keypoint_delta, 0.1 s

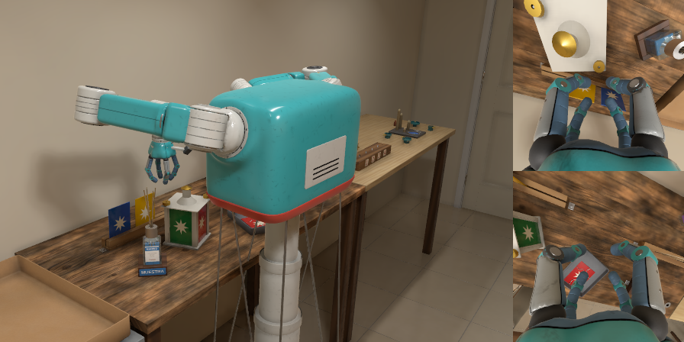R -91 563 1867, -26 95 16, 85 14 50, 50, tips 0 -32 123, 32 0 123, 0 32 123, -32 0 122. L -278 597 1595, -1 100 4, 46 4 -89, 34, tips 0 24 123, 23 0 123, 0 -24 123, -24 0 123. Base. Camera 829, 1 33 94, 100 -3 0

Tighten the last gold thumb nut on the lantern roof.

R500500500496499498504501502t500500500i501500500m500500500r500500500 L487484495521504519463494513t500508500i508500500m500492500r492500500 B500500500
